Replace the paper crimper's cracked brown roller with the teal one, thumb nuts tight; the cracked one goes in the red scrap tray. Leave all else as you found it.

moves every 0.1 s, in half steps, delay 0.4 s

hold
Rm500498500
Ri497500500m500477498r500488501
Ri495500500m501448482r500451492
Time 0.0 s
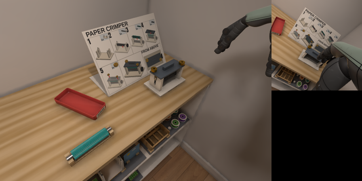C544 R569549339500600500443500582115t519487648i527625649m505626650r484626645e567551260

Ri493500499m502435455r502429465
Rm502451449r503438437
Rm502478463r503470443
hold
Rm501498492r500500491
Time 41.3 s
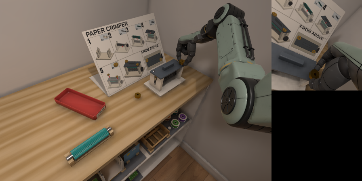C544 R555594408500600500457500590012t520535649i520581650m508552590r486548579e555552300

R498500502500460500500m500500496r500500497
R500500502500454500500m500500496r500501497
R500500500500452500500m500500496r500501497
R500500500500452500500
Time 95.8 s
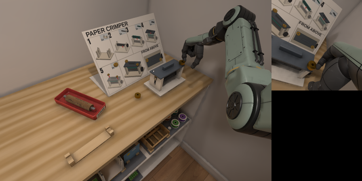C544 R562594404499600501457499590024t519528649i519588651m508552590r487548579e557553297

R462502507
R472502521i499503501
R481502530i499505501
R499500534i498509502
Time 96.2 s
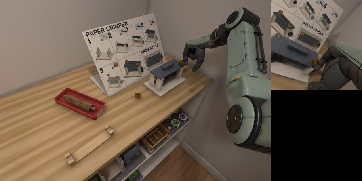C544 R560594398500600501458499591020t519527649i520580649m508552590r487548579e556557291

R513500536i497512502
R529498531502502498500i496512502
R544500521i496510501
R546500501
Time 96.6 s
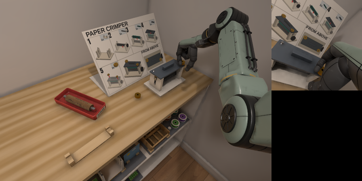C544 R553595400499600500457500590017t519528649i522575648m508552590r487548579e554556293

R534500485i499498500
R516498474i500495500
R505500468i501495499
R489500470i501494499
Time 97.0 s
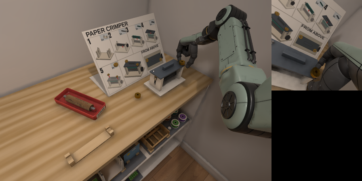C544 R557595406500600500457500590025t519528649i519590651m508552590r487548579e556553298

R475502472i501492499
R460502479
R454502493i500499500
R462502511i500502500
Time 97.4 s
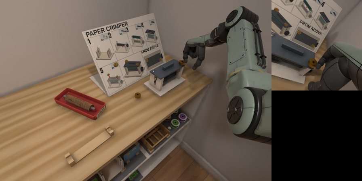C544 R563595402500600501458499591025t519527649i519590651m508552590r487548579e557555295

R474502526498498500500i499504501
R493502534i499504501
R507500536i498507501
R521498530i498509501
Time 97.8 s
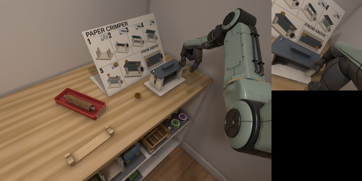C544 R557594397500600501458499591019t519527649i520579649m508552590r487548579e554557290

R536498527i497510501
R546502513
R544500499i498498500
R528498497i499496500
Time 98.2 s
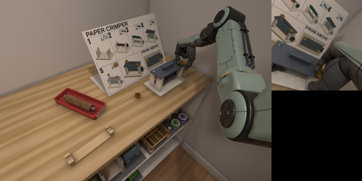C544 R553595403500600499456500590018t519528649i522578649m508552590r487548579e554555296

R512498504i500496500
R492500514i500496499
R474500520
R464500513i500498500
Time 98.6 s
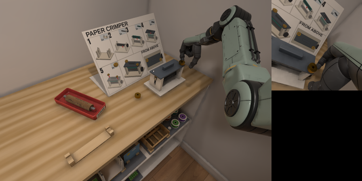C544 R561595406500600500457500590024t519528649i519589650m508552590r487548579e557552299

R462500501i500499500
R478500496
R494498498
hold
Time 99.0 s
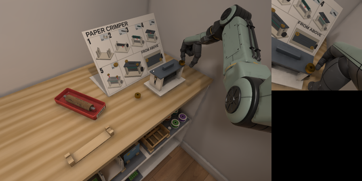C544 R560595408500600500457500590022t519527649i520585650m508552590r487548579e557551301

hold
R520500492
R536500483
R536500477
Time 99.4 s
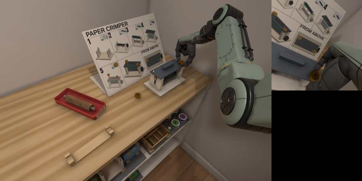C544 R555595408500600500457500590022t519527649i520585650m508552590r487548579e555552300

R529502473
R513502468i501495499
R497502466i501494499
R481500468i501494499
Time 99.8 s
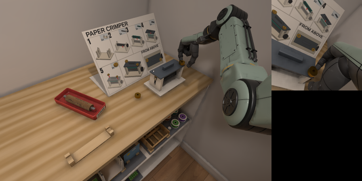C544 R559595407500600500457500590023t519527649i519586650m508552590r487548579e556552299

R464500473i501495500
R452502485
R448504499i500502501
R460504515i499503501
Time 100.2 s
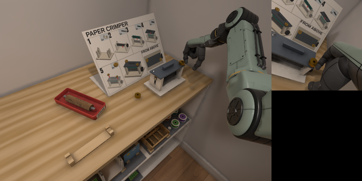C544 R563595401500600501458499591023t519527649i519586650m508552590r487548579e557555294

R477500530i499503500
R491498536
R503498538
R515500534
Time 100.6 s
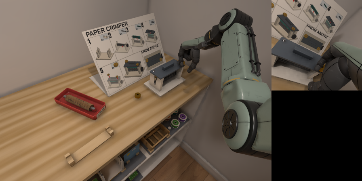C544 R554595397500600500457500590020t519527649i521581650m508552590r487548579e553557290

R523500528
R518498514
R506498504
hold
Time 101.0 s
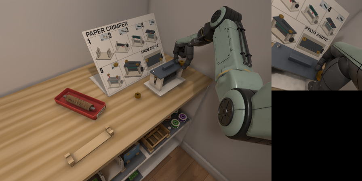C544 R552595405500600500457500590022t519528649i520584650m508552590r487548579e553554297

hold
hold
hold
Rt500504500i500497500
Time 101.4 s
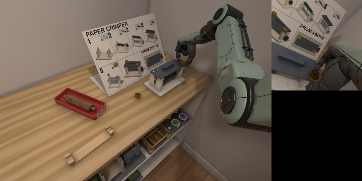C544 R555595409500600500457500590022t519528649i520584650m508552590r487548579e555552300

Rt500505500i500496500
Rt500505500i500496500
Rt500505500i500496500
Rt500504500i500496500
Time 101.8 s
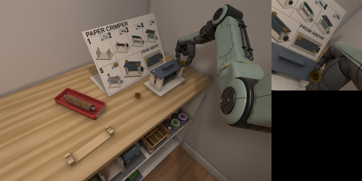C544 R555595409500600500457500590022t519528649i520584650m508552590r487548579e555552300

Rt500501500i500495500
Rt500499500i500495500
Rt500504499i500497499
Rt501511497i501492497m500500497r500501497
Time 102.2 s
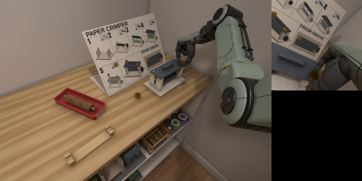C544 R555595409500600500457500590014t519533649i520580650m508552590r487548579e555552300

Rt502517496i502487496m500500496r500500496
R500500500500508500500i502487496
R498498500500524500500m500500496r500500497
R498500500500538500500i502486496m500500496r500500497
R498500500500550500500m500500496r500500497
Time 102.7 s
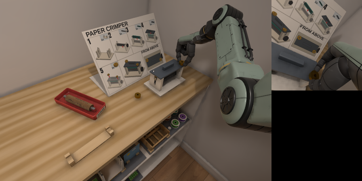C544 R555595409500600500457500590012t519534649i521577650m508552589r487548579e555552300

R498498500500558500500t502515496m500500496r500501497
R500500500500560500500i502487496m500500496r500501497
R500500500502560498500
R498498500500560498500m500500497r500501497
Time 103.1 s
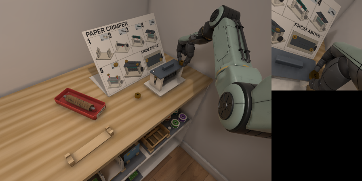C544 R555595409500600500473500596011t519535649i521577650m508553584r487549574e553553298

R498500500500560498500
R500500500500560498500m500501497r500501498
R500498500500546498500t503515496r500502498
R500498502500522498500
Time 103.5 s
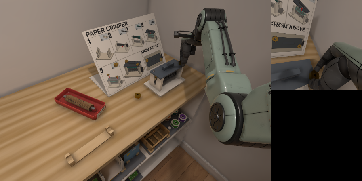C544 R555595408499600500517500598011t519535649i521577650m508553579r487549571e547556294

hold
hold
R500498500500516500500
R500498500500532500500
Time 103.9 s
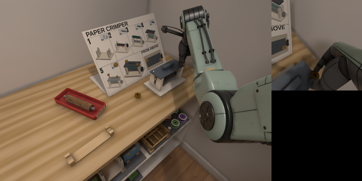C544 R555595408500600500556500583011t518535648i521577650m508553576r487551568e543555296

R500500500500536500500
R500498500500538500500
R500498500500538500500
R500500500500536500500
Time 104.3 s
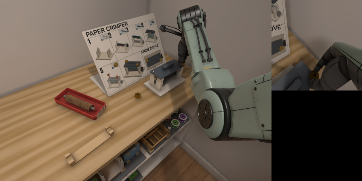C544 R555595408500600500562500579011t519535648i521577650m508554576r487552567e542554297

R500498500498522498500
R500498500
hold
R500498500500500500500
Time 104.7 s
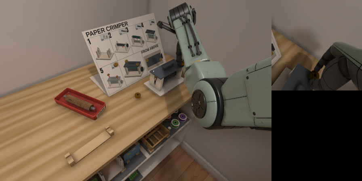C544 R555595408500600500581500558011t519535648i521577650m508554576r487552567e539551302

R500498500500504500500
R500498500500516500500t505515496
R500498500500530500500
R500500500500536500500
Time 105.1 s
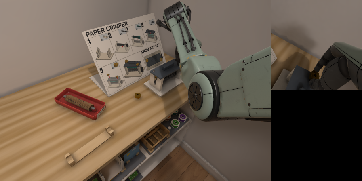C544 R555595408500600500587500550011t518535648i521577650m508554576r487552567e538549304

R500498500500538500500
R500498500500538500500
R500498500500536500500
R500498500500522500500
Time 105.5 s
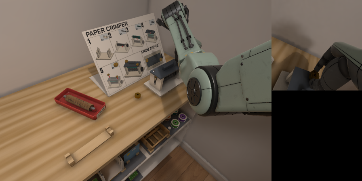C544 R555595408500600500592500539011t519535648i521577650m508554576r487552567e537547307

R500498500500508500500
hold
hold
hold
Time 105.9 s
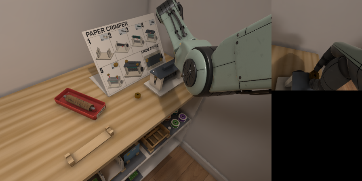C544 R555595408500600500599500512011t518535648i521577650m508554576r487552567e535541315

hold
hold
Rt507515496
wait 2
R500498500500516500500
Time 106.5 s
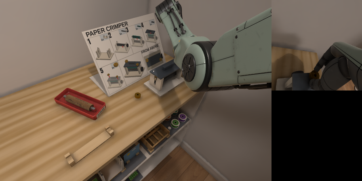C544 R555595408500600500600500509011t518535648i521577650m508554576r487552567e535540316

R500498500500534500500
R498498500500542500500
R498498500498544500500
R500498498498534500500t509515496
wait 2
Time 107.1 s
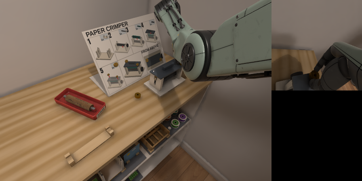C544 R555595408500600501600500493011t517535648i521577650m508554576r487552567e534536319

hold
Rt511516496
Rt507510498i500492498
R500496500t501502500i500498500
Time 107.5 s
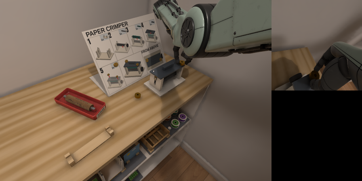C544 R555595408500600500597500475011t516535648i522577650m508554576r487552567e533527327

R500494500t499500500i500501500
Rt499499500
R500488500
R498470500500498500500t500499500i500500499
R496456500500490500500t501496500i500503500
R486462496500472500500t502494500i499506500m500499506r500498505
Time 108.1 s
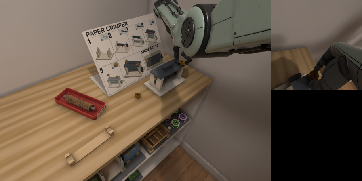C544 R555595408500600500597500474014t516534649i521579650m508554576r487552567e533527327

R476474492500456500500m500498509r500496508
R464484489500446500500t502497500i499503500m500498509r500497509
R454490489500440500500m500500507r500499507
R452494489500438500500m500502504r500500505
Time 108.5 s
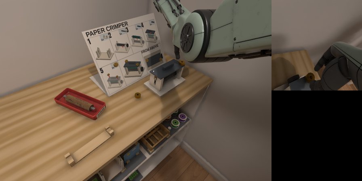C544 R554587408500600500598500480017t516531649i521580650m508554576r487552567e533529325

R452498489500438500500t501500500m500500503
R452500487500438500500m500500503r500500502
R452500487500438500500
R452502489500438500500
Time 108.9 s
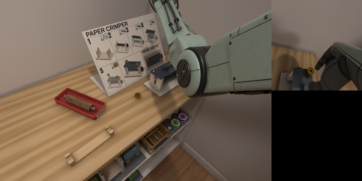C544 R546584406500600500597500522021t518528649i520585650m508552586r487549577e532542313

R454504487500438500500
R454506485500440502500
R456510485500440502500
R458514483502438502500
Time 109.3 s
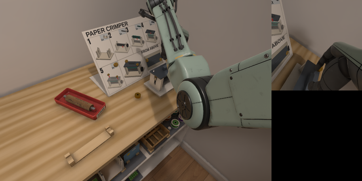C544 R535583403501600500576500565022t519528649i520585650m508552589r487549580e531551301

R458516481500438502500
R460518479500438502500
R462522477500438502500
R466526475500438502500
